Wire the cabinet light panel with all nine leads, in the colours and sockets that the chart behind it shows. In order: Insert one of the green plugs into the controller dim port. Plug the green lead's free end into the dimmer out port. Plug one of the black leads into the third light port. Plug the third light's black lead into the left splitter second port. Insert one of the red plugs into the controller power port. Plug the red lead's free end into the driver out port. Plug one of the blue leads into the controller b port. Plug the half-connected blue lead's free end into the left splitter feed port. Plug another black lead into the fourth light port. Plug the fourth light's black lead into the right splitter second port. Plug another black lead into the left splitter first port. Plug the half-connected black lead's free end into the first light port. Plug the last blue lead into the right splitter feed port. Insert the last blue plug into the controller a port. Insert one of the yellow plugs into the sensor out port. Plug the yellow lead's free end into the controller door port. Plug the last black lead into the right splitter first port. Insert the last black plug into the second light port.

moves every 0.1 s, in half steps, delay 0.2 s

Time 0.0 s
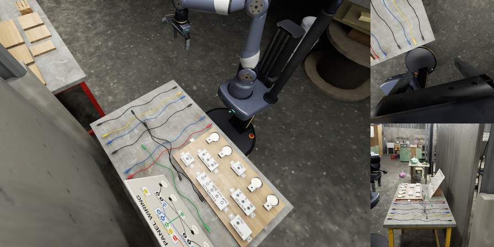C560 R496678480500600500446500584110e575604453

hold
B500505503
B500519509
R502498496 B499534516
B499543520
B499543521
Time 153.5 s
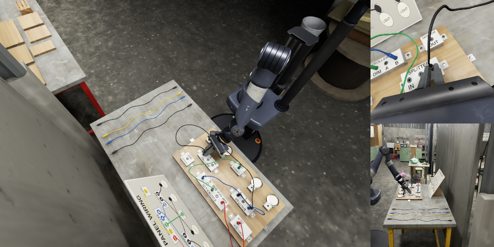C560 R529741338441576472457500590011e580618384

R498512501
R499500503
R499496503
hold
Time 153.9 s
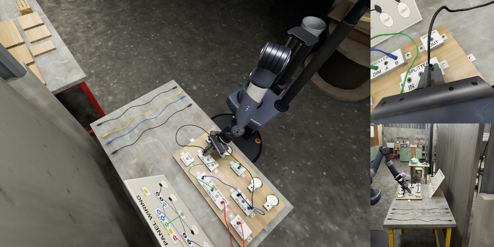C560 R529741338441576472457500591011e580618384

hold
R499496503500500500511
hold
R501498502
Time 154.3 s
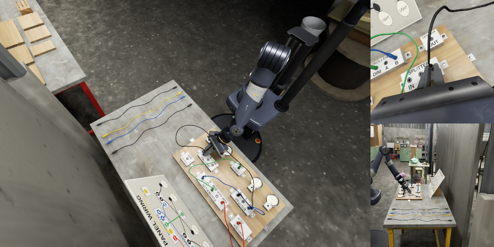C560 R529741338443577473457500590011e580618385

hold
R501500502
hold
hold
R511480507
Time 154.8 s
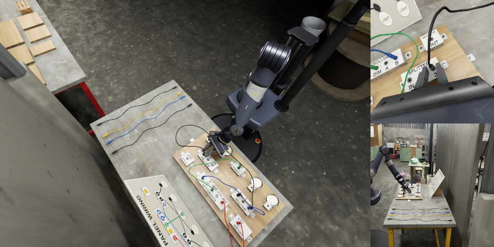C560 R529740338443577473457500590022e580618385

R520460512
R522450515501500497500
R516452516505500493500
R512454516506498490500
R507454517507498487509
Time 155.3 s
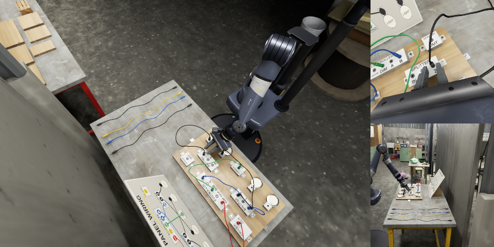C560 R532735339443577473457500590022e585613392

R498458524510498485500
R491462533512498484500
R485470547512498480500
R482480561514498476500
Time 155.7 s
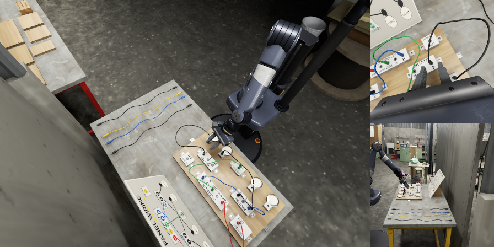C560 R534725343449583476456499590030e589608403

R474486579521496468500
R470490593526494460500
R466494602528494452500
R465498612532494447500
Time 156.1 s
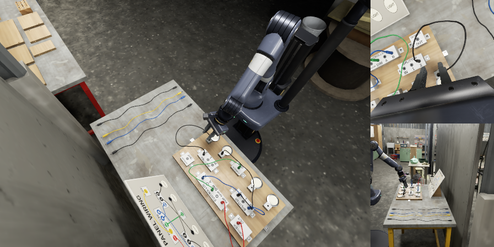C560 R529719357467594487454497589031e589606411

R463500613534494446500
R463500613534494446500
R461504614536492445500
R459508618537492444500
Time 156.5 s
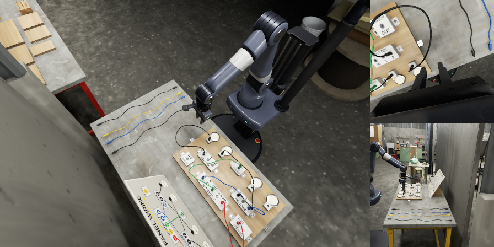C560 R522717379504600507449496586031e577609412

R460518617535494448500
R462530616533494449500
R468558598531494453500
R478582575528494461500
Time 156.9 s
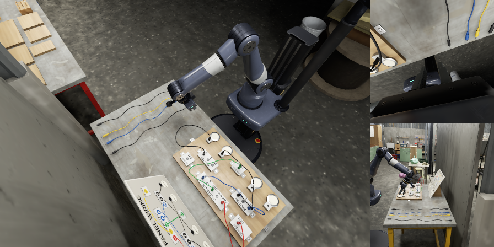C560 R513719403541586531443498582031e554620410

R494590550523494471500
R505582534516496479500
R512562521509498488500
R511540512
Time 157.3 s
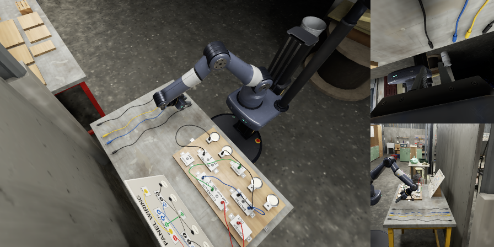C560 R508732419561565545440500580031e533641410

R510520506
R506508503
hold
R501500502
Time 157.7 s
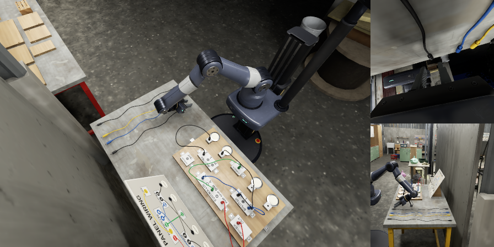C560 R510744423566557549440500580031e528649409

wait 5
R502500499
hold
R503498501
R503498501
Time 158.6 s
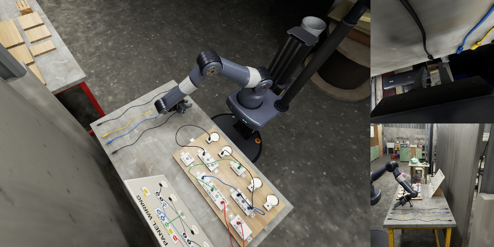C560 R511745423565557550439500580031e528649409

hold
R503502501500498500492
R507510508
R511520512
R509524511
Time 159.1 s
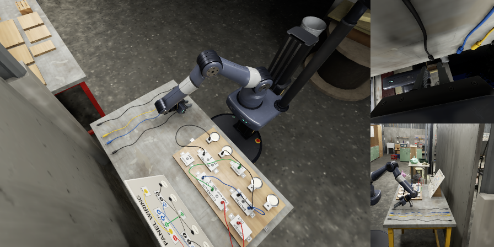C560 R511745423565557550439500579023e528649409

R505524504
R501518502
R500510500
R501504502
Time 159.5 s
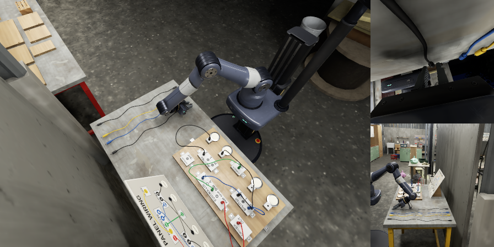C560 R512750425565557550439500579023e527651410

hold
R503502501501498502477
hold
hold
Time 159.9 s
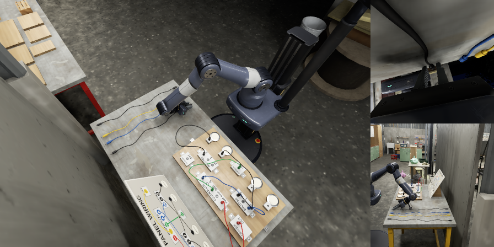C560 R512751425565557550439500579023e526652409

hold
hold
hold
R503476501
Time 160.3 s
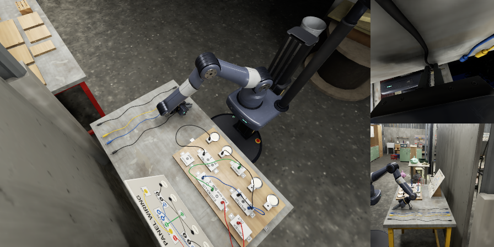C560 R512751425564557551438500579011e527652409

R503446498499500503500
R509418488494500506500
R512400477492500509500
R516388468489500513500
R521384456487500517500
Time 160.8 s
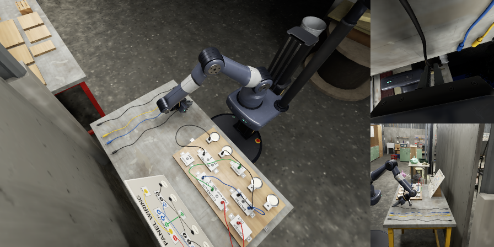C560 R513741423563560550438500579011e532643410

R533400436484500521500
R540418413482500522500
R548446397482500522500
R551466386480502525500
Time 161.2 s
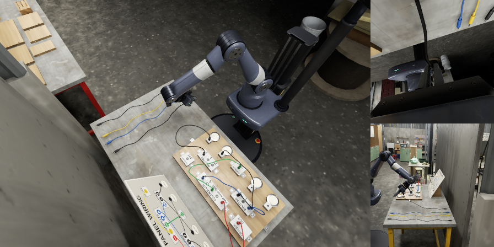C560 R516720415556570545438499578011e550624410

R552482381478502526500
R551492379476500527500
R553500378476500527500
R555502377476502530500
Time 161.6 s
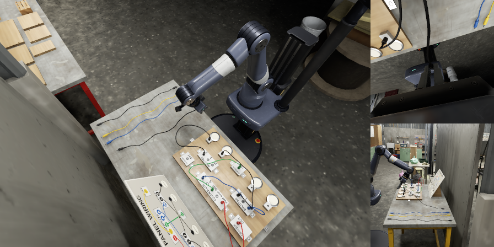C560 R528709389539586532438499578011e567614407

R554502375474502531500
R551500379474500531500
R551500379476500530500
R552500376474500531500
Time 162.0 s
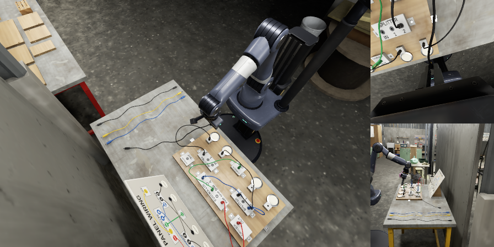C560 R539709362519597517438498579011e580609405

R550502377474500531500
R552500376476500530500
R550500377476500527500
R551500375476500527500
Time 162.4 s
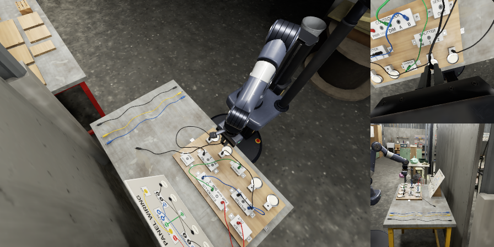C560 R551709336496600499439498579011e589608401

R551502375476500527500
R553504374476500527500
R551510375480500525500
R548522381481500522500
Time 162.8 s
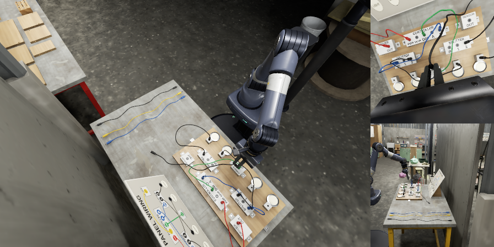C560 R561708313478596485439499579011e595611392

R540554399482500522500
R528582427485500518500
R510592457489498513500
R500590479492498509500
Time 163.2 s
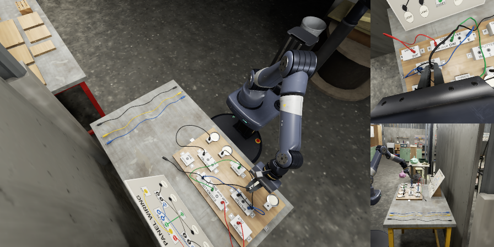C560 R573715285460587471440499580011e601620375

R493570492
R495546498
R496524500
R497512502
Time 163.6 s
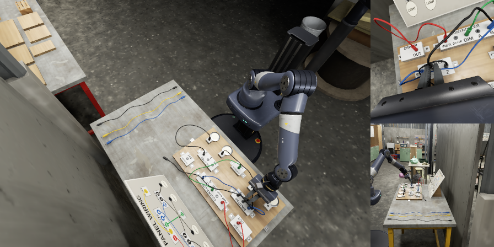C560 R574733278454582466439499579011e603630364

hold
hold
hold
hold
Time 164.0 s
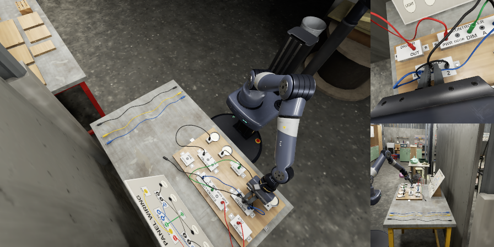C560 R573736278454582466439499579011e602632362

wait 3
R499498503
hold
hold
R498504505
R499508507
R501506506
R502502503
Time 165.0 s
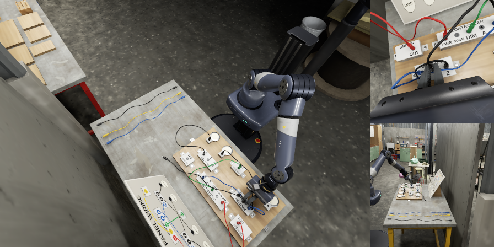C560 R573737278454582466439499579011e602632362

R505500504
hold
R502498503
hold
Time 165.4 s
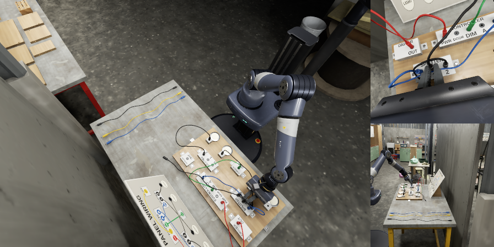C560 R574738279454582466439499579011e602632362

R499502503
R499506503
R499510503
R499514503
R498522501
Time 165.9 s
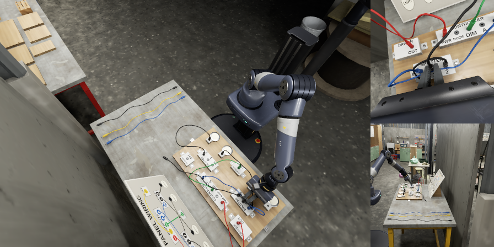C560 R574738279454582465439500579011e602632362

R497526502
R497526502
R494526501
hold
